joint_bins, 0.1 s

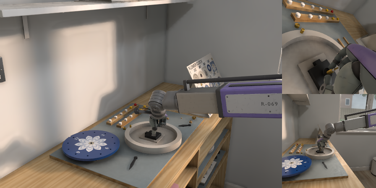R joints 2 76 133 -36 -60 72, 715 -106 46, 0 0 -100, 50 -87 0, 0, tips 18 33 104, 18 62 105, 7 32 72, -8 29 66, -17 31 58. Torso joints 692. Base. Camera 139 887 650, 51 -79 -34, -84 -55 1

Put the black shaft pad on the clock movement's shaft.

128 128 128 128 128 128 0 128 128 128 128 128 128 128 128 128 128 128 128 128 128 128 128 128 128 128
